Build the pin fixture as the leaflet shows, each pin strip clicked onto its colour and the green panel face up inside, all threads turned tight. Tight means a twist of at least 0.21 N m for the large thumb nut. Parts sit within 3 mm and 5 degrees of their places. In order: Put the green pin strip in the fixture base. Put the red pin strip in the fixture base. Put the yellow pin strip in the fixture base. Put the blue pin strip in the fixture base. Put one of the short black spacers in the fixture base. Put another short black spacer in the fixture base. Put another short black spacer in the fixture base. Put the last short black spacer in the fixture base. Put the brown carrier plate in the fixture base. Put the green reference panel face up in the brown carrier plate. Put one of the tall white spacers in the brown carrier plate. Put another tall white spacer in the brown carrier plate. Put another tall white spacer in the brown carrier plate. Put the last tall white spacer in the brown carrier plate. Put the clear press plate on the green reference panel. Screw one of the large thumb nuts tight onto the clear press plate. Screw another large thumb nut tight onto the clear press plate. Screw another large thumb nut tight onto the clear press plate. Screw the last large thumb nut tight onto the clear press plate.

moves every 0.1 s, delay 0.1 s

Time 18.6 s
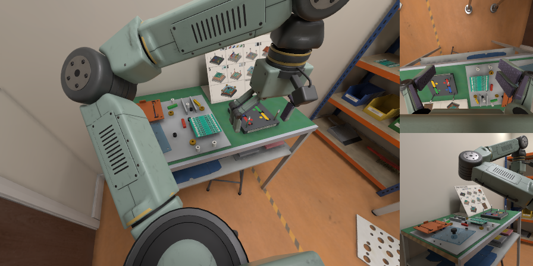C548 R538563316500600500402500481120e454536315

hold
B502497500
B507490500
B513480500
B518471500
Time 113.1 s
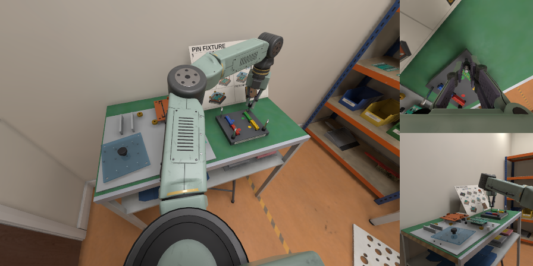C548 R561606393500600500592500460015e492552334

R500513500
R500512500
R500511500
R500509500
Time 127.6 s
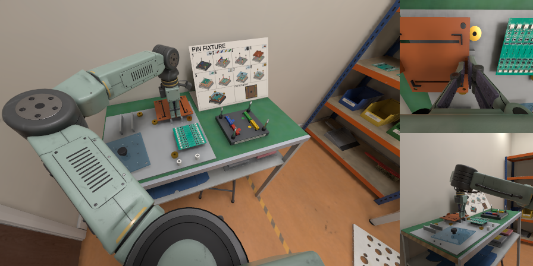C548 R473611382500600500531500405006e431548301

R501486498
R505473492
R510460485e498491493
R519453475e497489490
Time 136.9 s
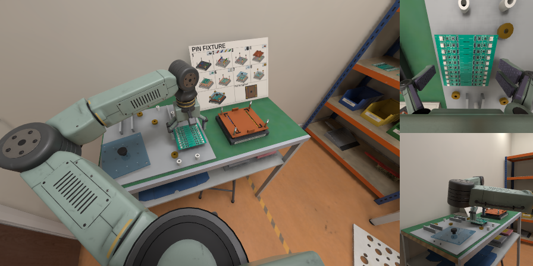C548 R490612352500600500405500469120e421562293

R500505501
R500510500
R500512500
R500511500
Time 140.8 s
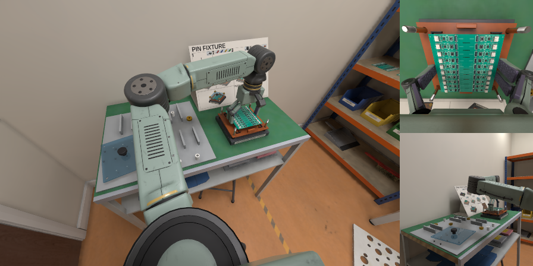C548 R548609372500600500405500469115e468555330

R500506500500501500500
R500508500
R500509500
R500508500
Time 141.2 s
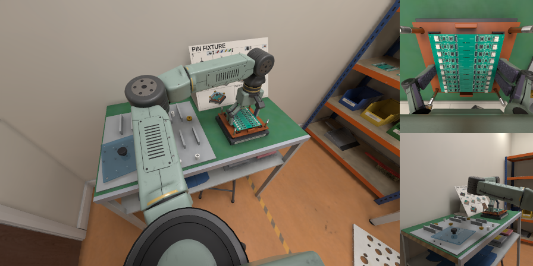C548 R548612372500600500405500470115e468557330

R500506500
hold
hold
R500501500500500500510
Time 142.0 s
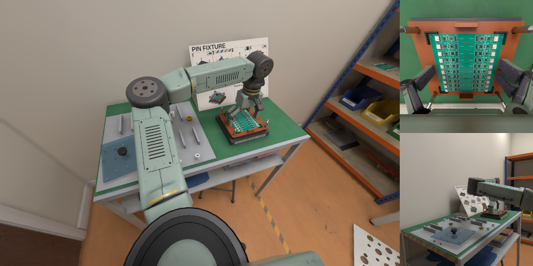C548 R548613372500600500405500470120e468557331

R500490500
R500479500
R500468500
R500466500
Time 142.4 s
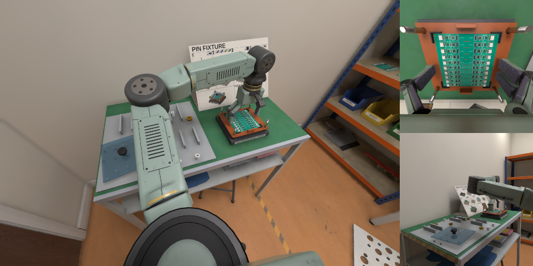C548 R548605372500600500405500470120e469554330

R500472500
R500485500
R501494500
R500499500
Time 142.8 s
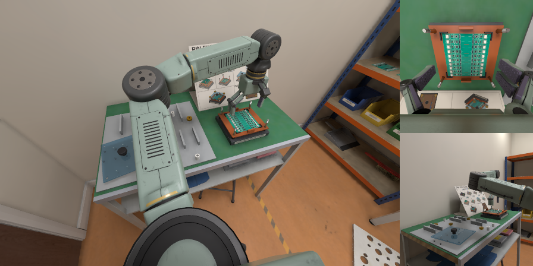C548 R549598372500600500405500470120e470550329

R500500500
hold
R498498501500498500460
R493494501500496500460
R484490503500491500460
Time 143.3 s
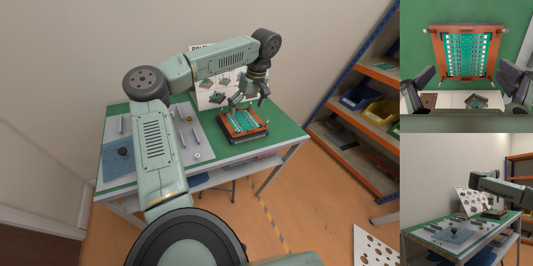C548 R548597372500600500405500468117e469549329

R473488504500485500463
R461489506500478500500
R452495507500473500500
R445499509500468500500
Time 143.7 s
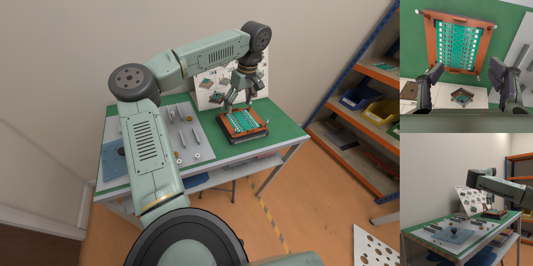C548 R535593374500600500416500446084e459547324

R443500509500467500500
R441500510500466500500
R442500509499467500500
R441502509499466500500
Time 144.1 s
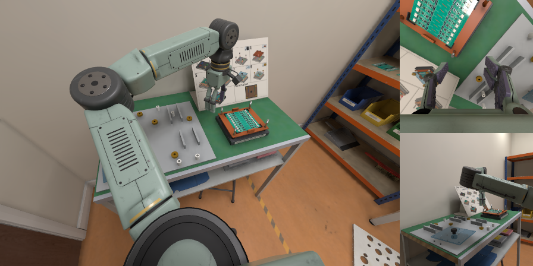C548 R512593378500600500450500414077e446545315

R443505509500467500500
R443512509500468501500
R443521509500468501500
R448529509500470500500
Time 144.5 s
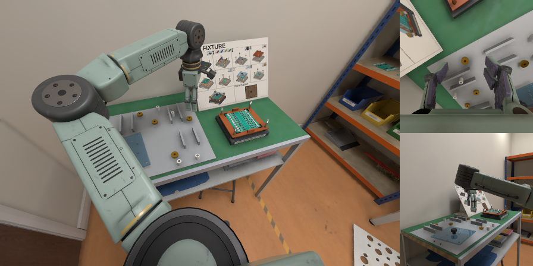C548 R488596381500600500495500400077e436547306

R457531507500475500500
R467528505500481500500
R478519503500488501500
R488511502500493501500
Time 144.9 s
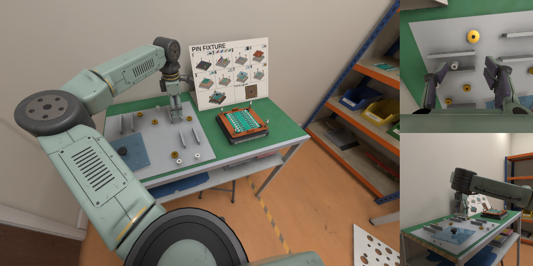C548 R472608384501600500527499404077e431551303

hold
hold
hold
R500500500
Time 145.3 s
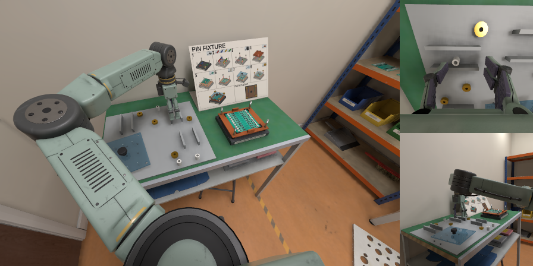C548 R470609384500600500531500405077e431552303

hold
R500503500
R500507500
R500514500
R500518500
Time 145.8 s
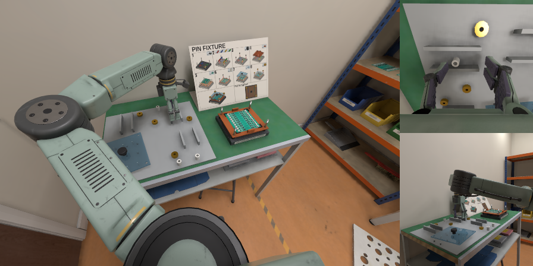C548 R470612384500600500531500405077e430553303

R500517500
R500511499
R501505498
R501501496
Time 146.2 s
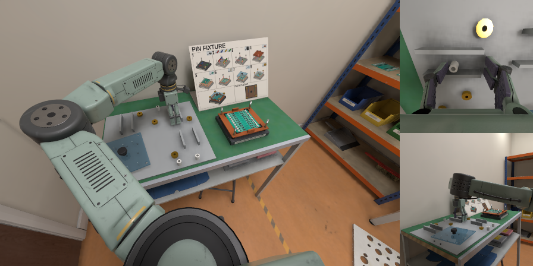C548 R470617384500600500531500405077e430555303

R503500493
R504500489
R504500488
R503500488
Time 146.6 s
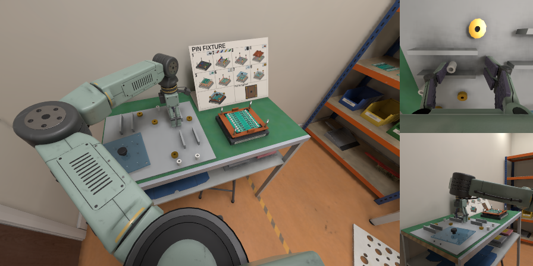C548 R471617380500600500531500405077e428555301

R503499491
R502500494
R501500498
hold
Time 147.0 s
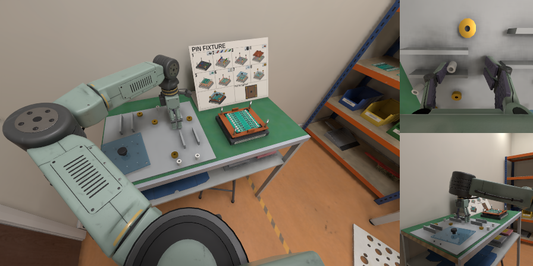C548 R472617377500600500531500405077e427554299

hold
R500500500500500500460
R500500500500500500460
R500500500500500500460
R500500500500500500460
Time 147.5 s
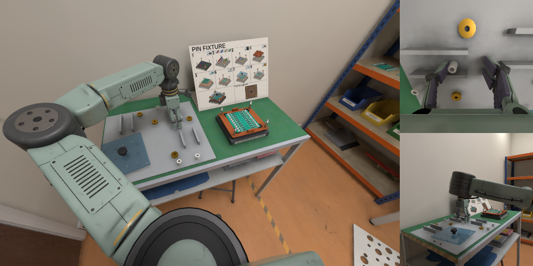C548 R472617377500600500531500405066e427554299

R500500500500500500460
R500500500500500500460
R500500500500500500460
R500500500500500500465
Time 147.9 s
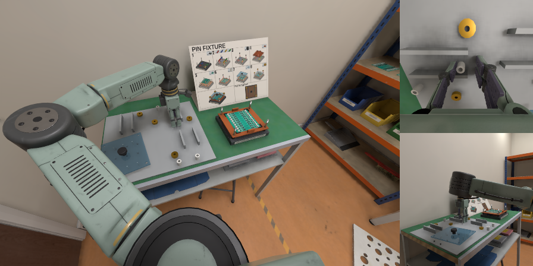C548 R472617377500600500531500405031e427554299

hold
hold
hold
hold
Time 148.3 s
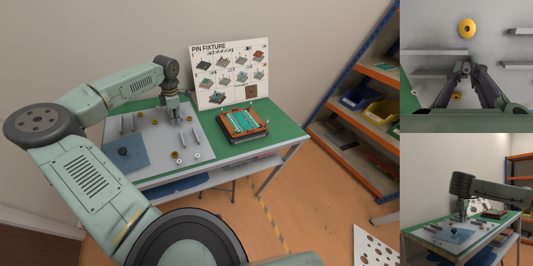C548 R472617377500600500531500405016e427554299

hold
hold
R500496500
R500490500
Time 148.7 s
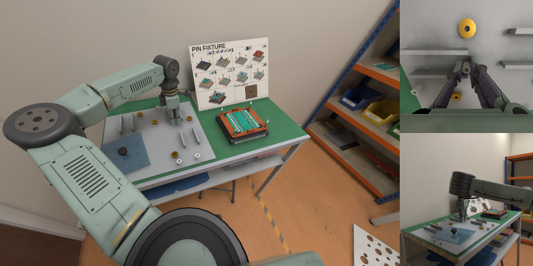C548 R472617377500600500531500405015e427554299

R500479500
R500466499
R504457498
R511454495
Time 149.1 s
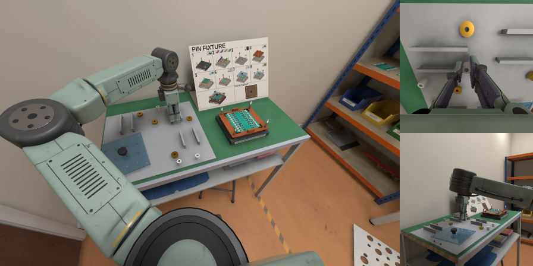C548 R472607377500600500531500405015e428548298

R522461491500499500500
R533472486500498500500
R544485482500497500500e509493507
R553494479500497500500e509502513
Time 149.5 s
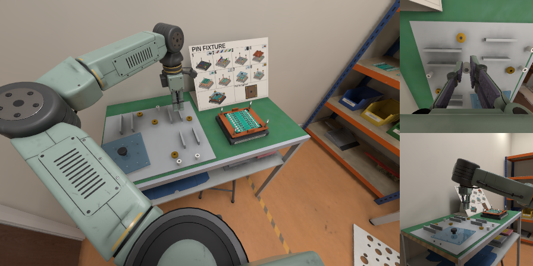C548 R482592373500600500533501406015e432541299

R557500477499496499500
R556501476499496499500
R556500476499496499500e518500519
R557500476500496500500e520505523
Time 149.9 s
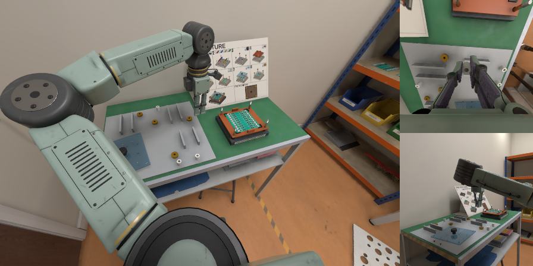C548 R505592363500600500538500408015e438541306

R556501477500497500500e524502523
R552500478500497500500
R545502480500497499500e523498517
R534505486e517509517
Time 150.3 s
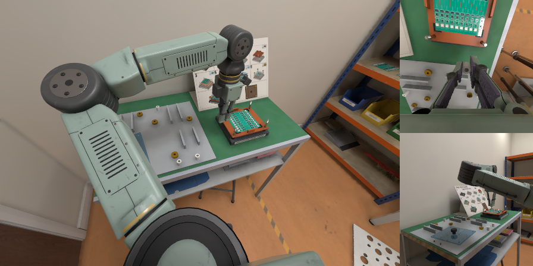C548 R528592354499600500543501410015e449540314

R522508491499499499500e511515515
R511508496e506511509
R504505498500499500500
hold
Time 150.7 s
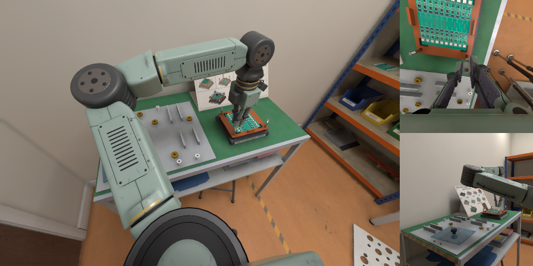C548 R536595350500600500544500410015e452545319

R500501500
hold
hold
hold
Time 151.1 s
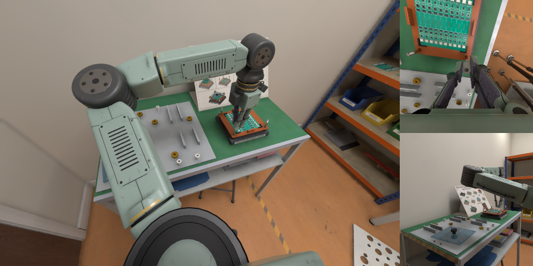C548 R536595350500600500544500410015e452544319

R501500500
R502501501
hold
hold
hold
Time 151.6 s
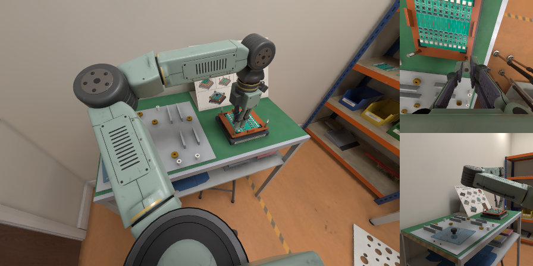C548 R537596351500600500544500410015e452545319

R500501500500500500507
R500502500
R500504500
R500507500
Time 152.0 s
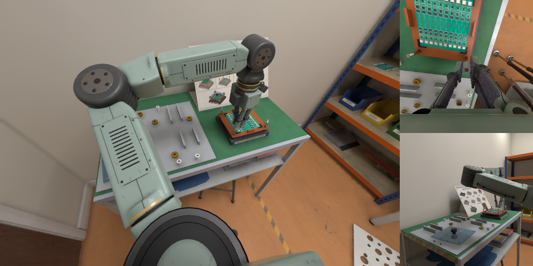C548 R537596351500600500544500410016e452545319

R500510500
R500513500
R500514500
R500514500
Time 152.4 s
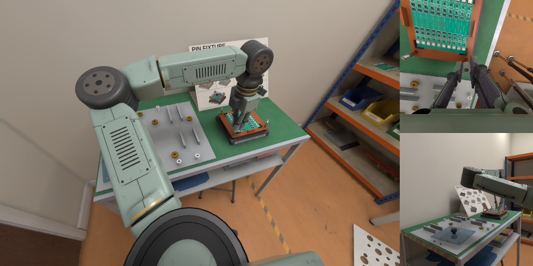C548 R537601351500600500544500410016e452547320

R500509500
R500504500
hold
hold
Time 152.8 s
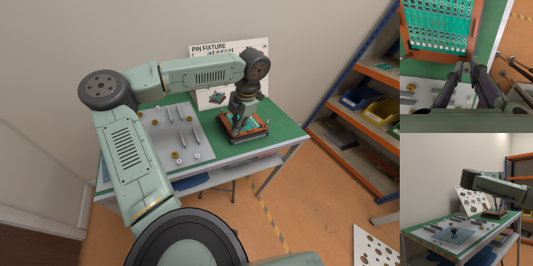C548 R536604351500600500544500410015e452548320

R500505500
R500509500
R500512500
R500511500
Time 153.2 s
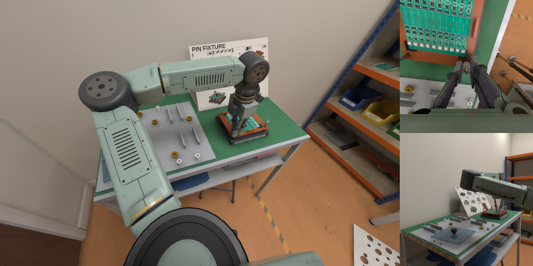C548 R536607350500600500544500410015e451549320

R501508500
hold
hold
R500500500500500500510
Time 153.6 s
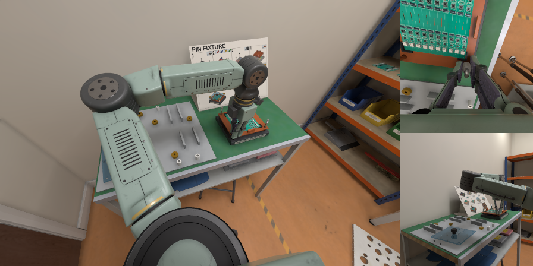C548 R537609351500600500544500410015e451550320

R500498500
R500489500
R500478500
R500465500
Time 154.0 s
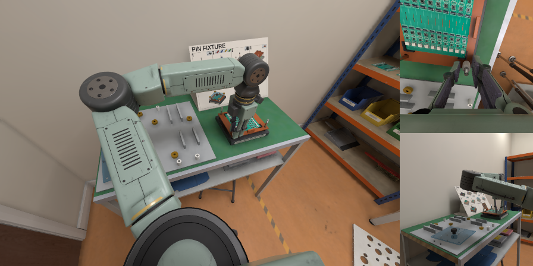C548 R537604350500600500544500410026e452548320

R499460500
R496462498
R490473494
R481485489
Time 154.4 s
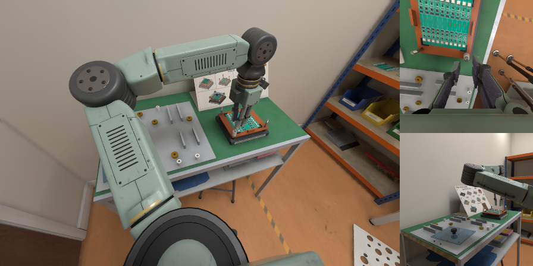C548 R535590349500600500544500410026e451542317

R472496483
R461506477
R454513472
R450524470
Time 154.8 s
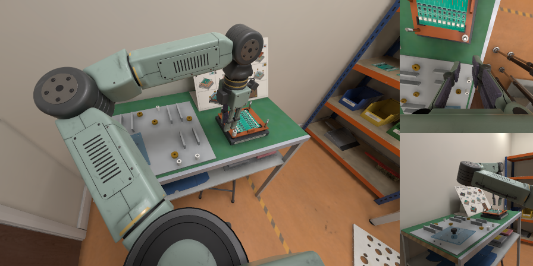C548 R520591341500600501544501410026e437544306

R452532471
R458536474e461530463
R465533478
R476525485
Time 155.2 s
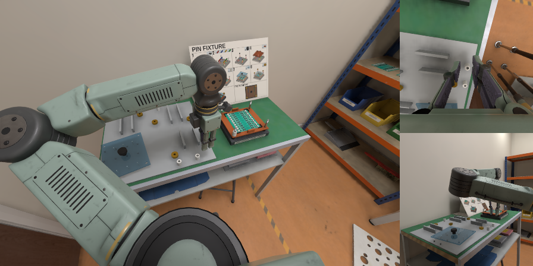C548 R503604330500600501544500410026e421555291

R485516491
R493507496
R498502499
hold
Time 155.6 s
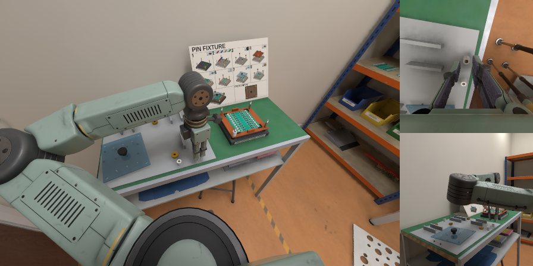C548 R498609327500600500544500410026e418558286

hold
R500503501
R501508501
R501514500
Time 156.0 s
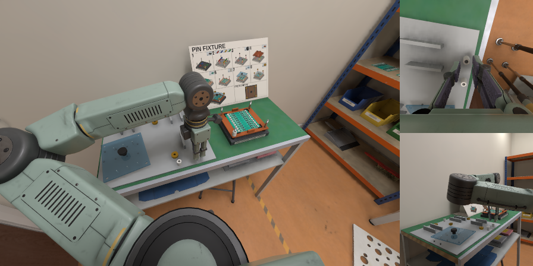C548 R499610328500600500544500410026e419558287

R501517500
R500516500
R500511500
R500505500
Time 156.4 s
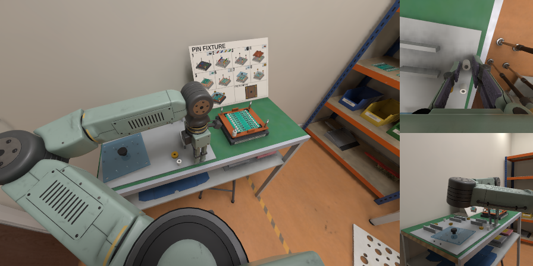C548 R499616327500600500544500410026e418561287

hold
hold
R500500500500500500475
hold
hold
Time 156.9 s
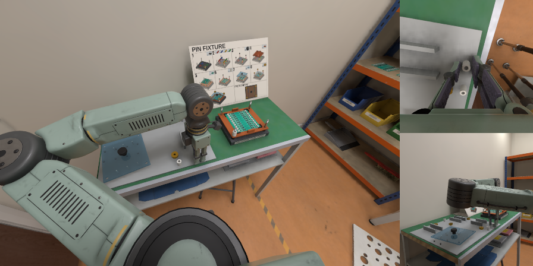C548 R499617327500600500544500410020e418561287

hold
hold
hold
hold
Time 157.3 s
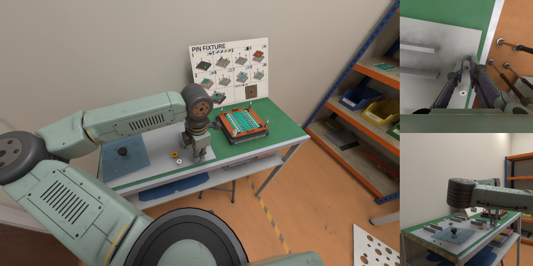C548 R499617327500600500544500410014e418561287

hold
R500499500
R500493501
R501484502
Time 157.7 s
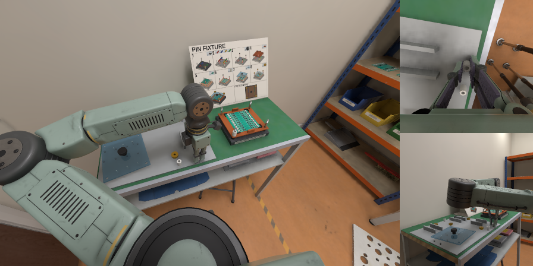C548 R499615328500600500544500410014e418561287

R504471508
R508460517
R515455530
R520457541
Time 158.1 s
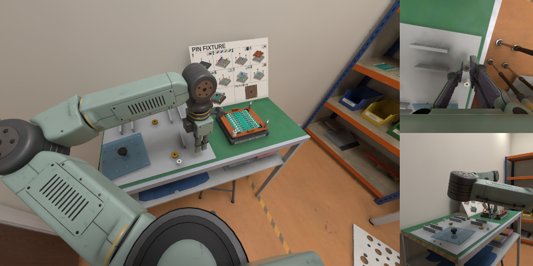C548 R502601334500600500544500410014e423553293

R525467551
R527481554
R529492557
R529499559
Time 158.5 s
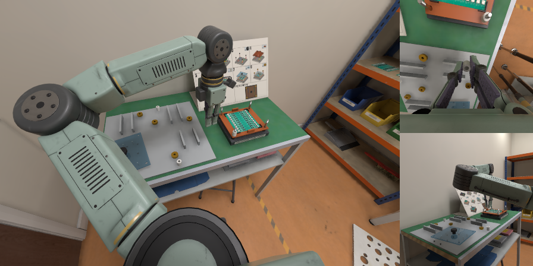C548 R513591356500600499544499410014e438547309

R528502556
R526502553
R520505541
R514508530
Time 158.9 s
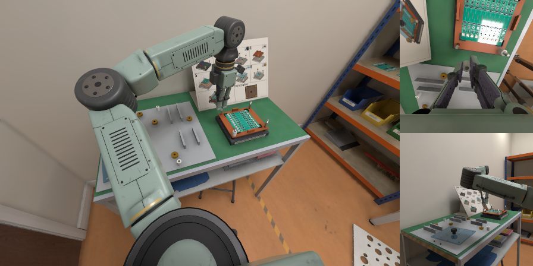C548 R523591377500600499544499410014e455547321

R508510518
R504509509
R501506503
R500502501
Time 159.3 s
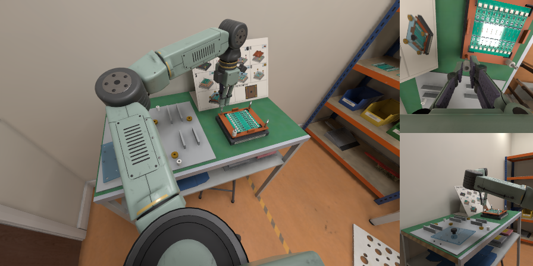C548 R526594382500600500544500410014e458549324

hold
hold
R500501500500500500507
R500503500
R500506500
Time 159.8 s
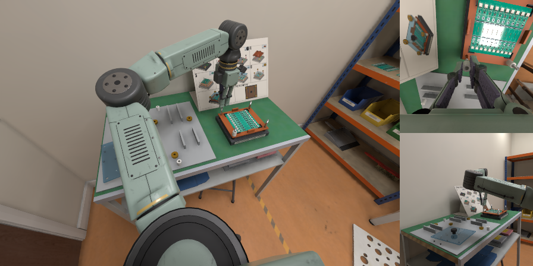C548 R526595382500600500544500410014e458549324

R500508500
R500510500
R501512500
R500515500
